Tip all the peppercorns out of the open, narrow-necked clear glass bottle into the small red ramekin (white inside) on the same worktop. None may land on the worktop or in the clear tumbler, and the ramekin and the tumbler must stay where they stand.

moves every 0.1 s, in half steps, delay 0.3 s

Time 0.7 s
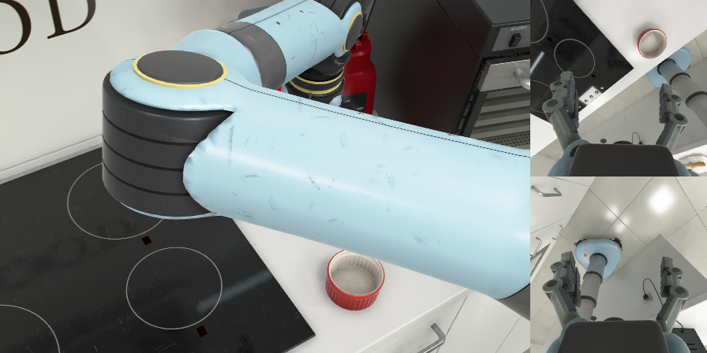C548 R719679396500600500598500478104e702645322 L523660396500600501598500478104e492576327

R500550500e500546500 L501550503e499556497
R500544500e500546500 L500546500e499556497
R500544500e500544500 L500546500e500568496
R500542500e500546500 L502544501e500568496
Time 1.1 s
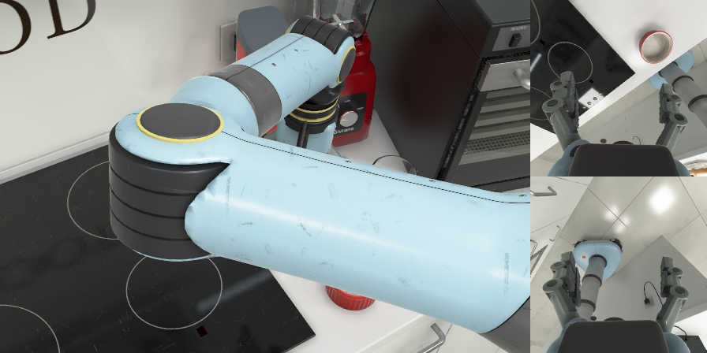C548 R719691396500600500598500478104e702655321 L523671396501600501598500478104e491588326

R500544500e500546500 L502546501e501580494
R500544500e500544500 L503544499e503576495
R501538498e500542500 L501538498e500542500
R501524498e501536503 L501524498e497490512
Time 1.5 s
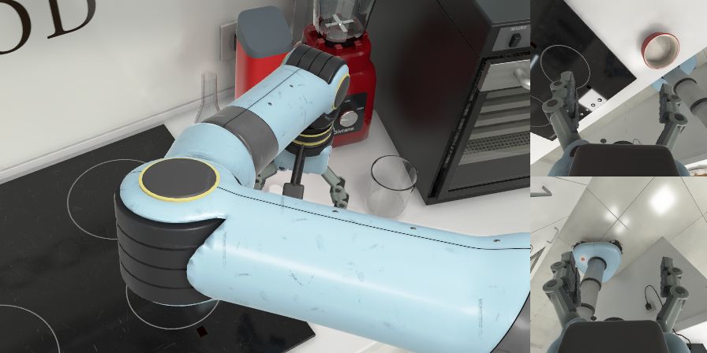C548 R719700396500600500598500478104e702665322 L523681396500600501598500478104e491601326

L501510498e499480513
Le499490506
hold
hold
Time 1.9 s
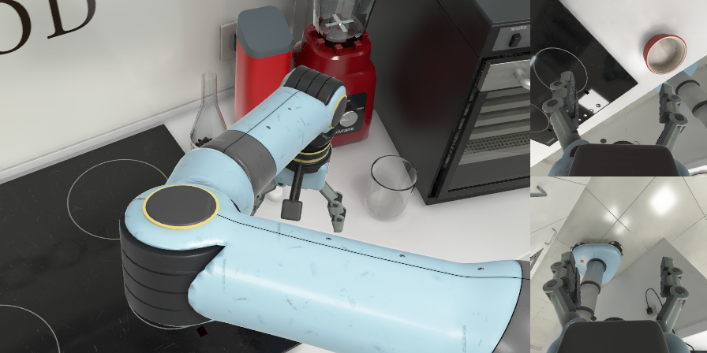C548 R719707396500600500598500478104e702674322 L523688396500600501598500478104e491610326

hold
L486502522511496502465
L474504547520492505500
L467506562529488506500
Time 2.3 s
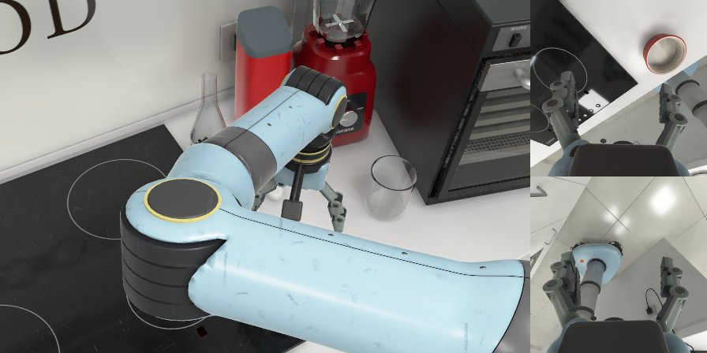C548 R719707396500600500598500478104e702674322 L523688396500600501598500478104e491608326

L467508566534488506500
L468510565534488509500
L473512563534486509500
L474512559535486507500
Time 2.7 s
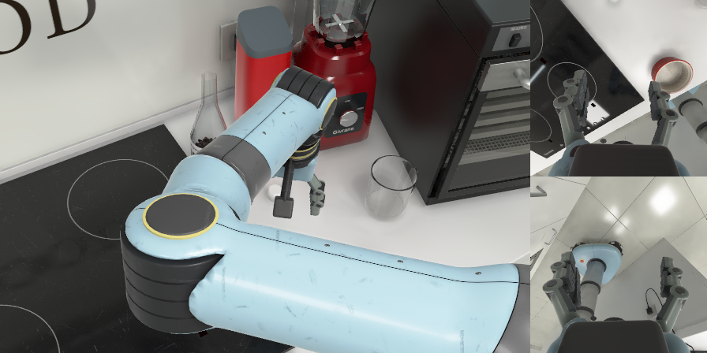C548 R719707396500600500598500478104e702674322 L519688405497599513599505484081e492612325

L476510555537486508500
L479510550537486508500
L481508547537486508500
R500500500 L481506542535486507500
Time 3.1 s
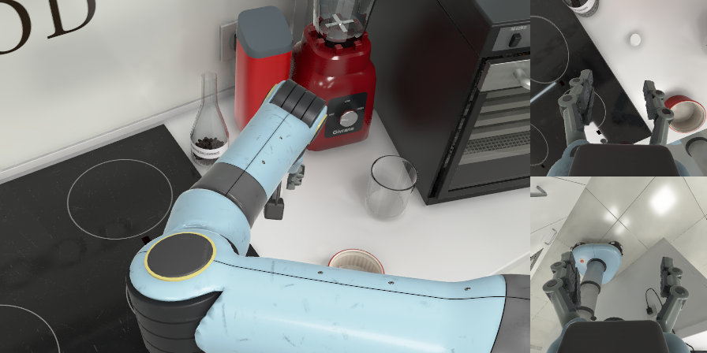C548 R719707396500600500598500478104e702674322 L512691419489592539599513497069e493622323

L483504539535486507500
L484502537537486508500
L484500535537486508500
L485498533535486507500
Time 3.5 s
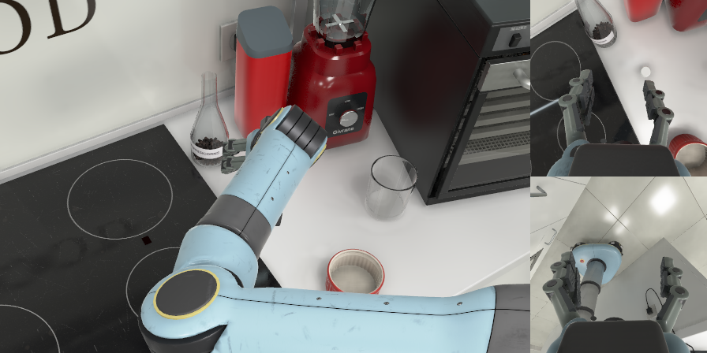C548 R719707396500600500598500478104e702674322 L508692429480578559598517511069e495632321

L484498530535486507500
L483496527535486507500
L484494526537486508500
L483492525537486508500
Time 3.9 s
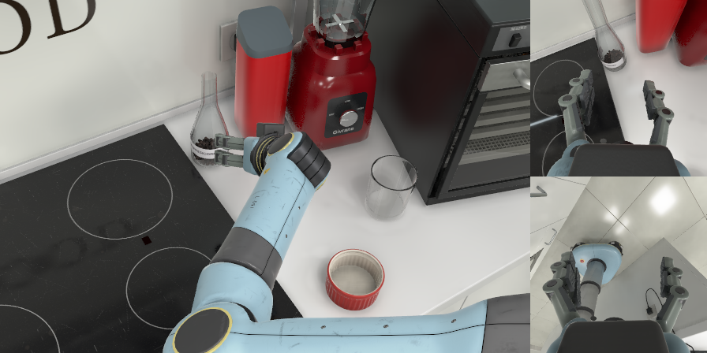C548 R719707396500600500598500478104e702674322 L504692437469560574595518525069e500644318

L484494523535486507500
L484494523535486507500
L484494523535486507500
L486494522534488506500
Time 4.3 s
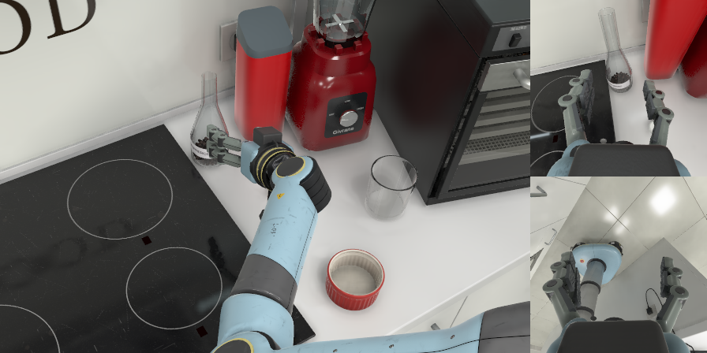C548 R719707396500600500598500478104e702674322 L501691442460541582592515537069e508656317

L490496520530490504500
L493498515526490504500
L495500511518492504500
L499500506511496502500
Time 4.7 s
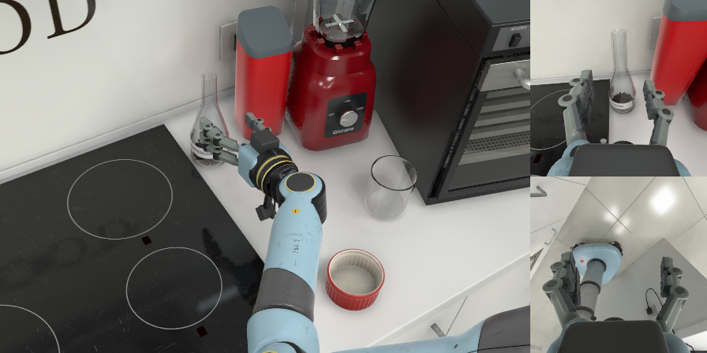C548 R719707396500600500598500478104e702674322 L497689447450516585587508549069e518665319

hold
hold
hold
hold
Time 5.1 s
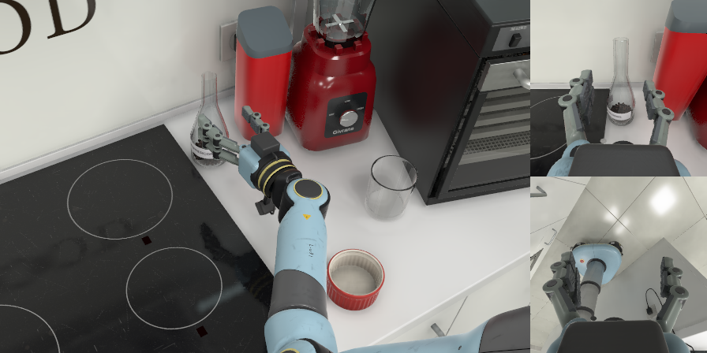C548 R719707396500600500598500478104e702674322 L496689450447505584584503553069e524669323

L489498522
L477496545
L471496555
L472500551
L475500541
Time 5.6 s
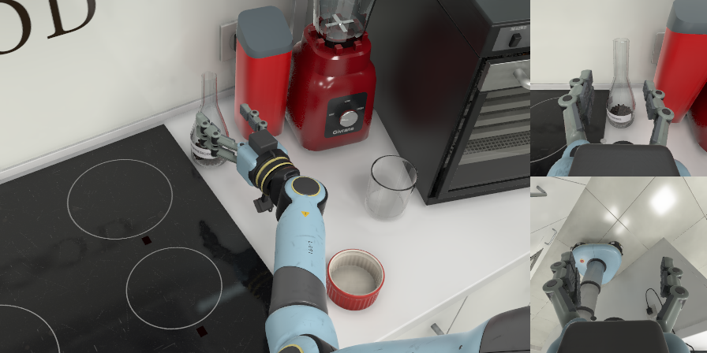C548 R719707396500600500598500478104e702674322 L495689451446506584584503553069e525669325

L479500531
L487500518
hold
hold
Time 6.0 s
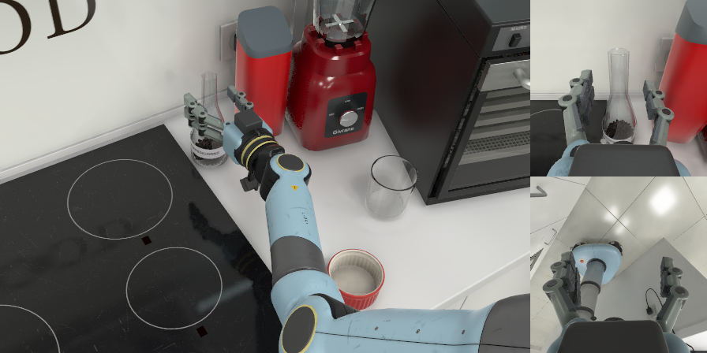C548 R719707396500600500598500478104e702674322 L489689463446505584584503553069e529667336

L501498498500500500460
L500498500500500500460
L500498500500500500460
L500498500500500500460
L501498498500500500460
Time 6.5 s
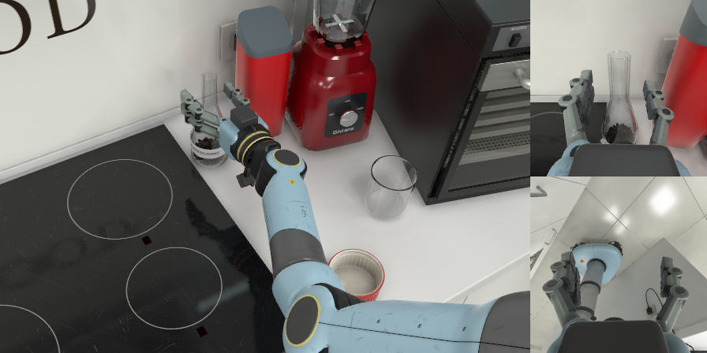C548 R719707396500600500598500478104e702674322 L488689464447505584584503553069e531666339

L501500498500500500464
L500500500
hold
hold
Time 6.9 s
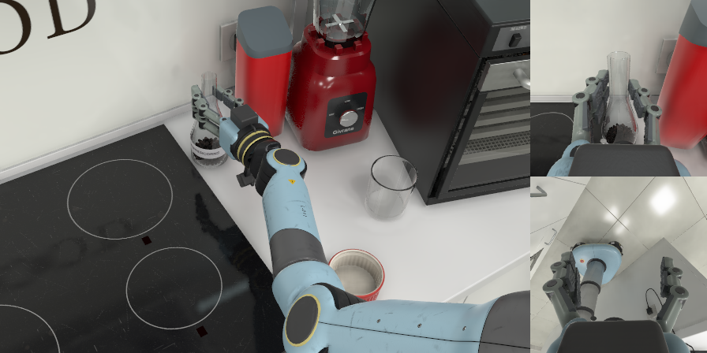C548 R719707396500600500598500478104e702674322 L488689464447506584585503553025e530666340

hold
L505476489499500502500
L512458477497500505500
L524454461492500516500
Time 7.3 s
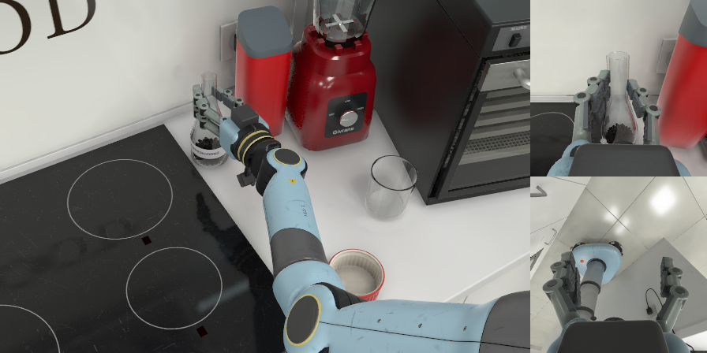C548 R719707396500600500598500478104e702674322 L488689465446506584584504553024e531666340

L533466450487502525500
L534478448482502529500
L533486450480500532500
L535494446482500534500
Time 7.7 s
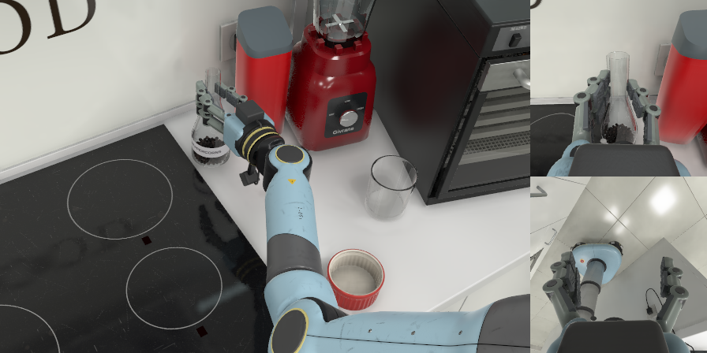C548 R718707396500600500598500478104e702674322 L491683460446506584584510553024e526667333

L537498443483502532500
L540500438481502531500
L541502436480502532500
L543506433480500532500
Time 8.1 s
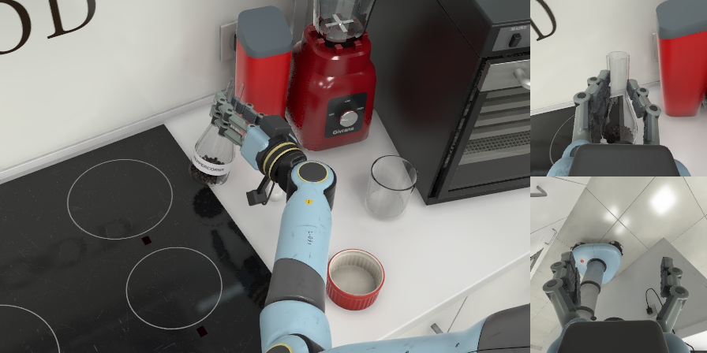C548 R719707396500600500598500478104e702674322 L498681448445506583579535550024e521667322

L544510431480500532500
L546514428480502532500
L547516426482502534500
L548518424483502532500
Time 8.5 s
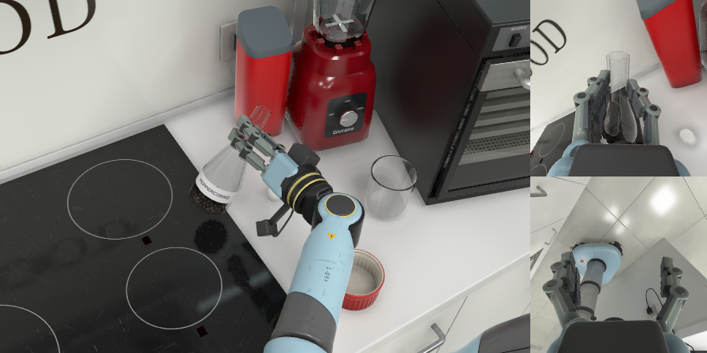C548 R719707396500600500598500478104e702674322 L505682436444505583571555544024e519668310

L548520424481500531500
L548522424480500532500
L548526424480502532500
L547528426480502532500
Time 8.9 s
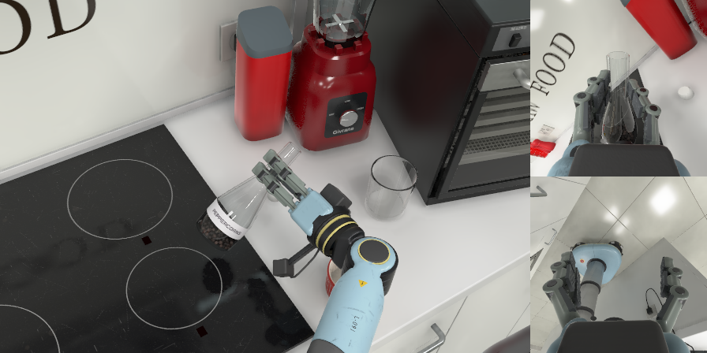C548 R719707396500600500598500478104e702674322 L517686419443504582554577533024e523671297

L546528428481502531500
L543530430481502531500
L539530435481502531500
L530530450482502529500
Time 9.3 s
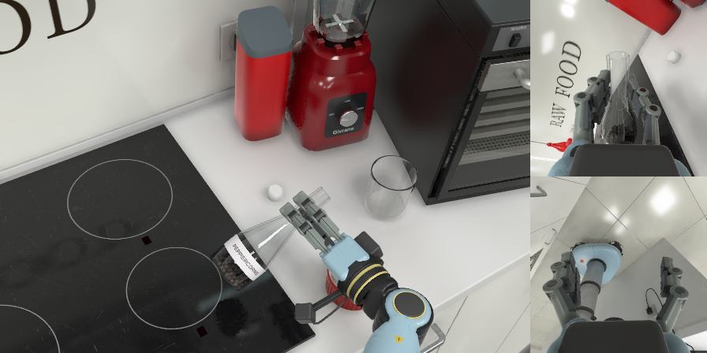C548 R719707396500600500598500478104e702674322 L525691405443503582537590523024e532675282

L518528466483500527500
L509526485484500526500
L503520495485500524500
L500510500486502522500
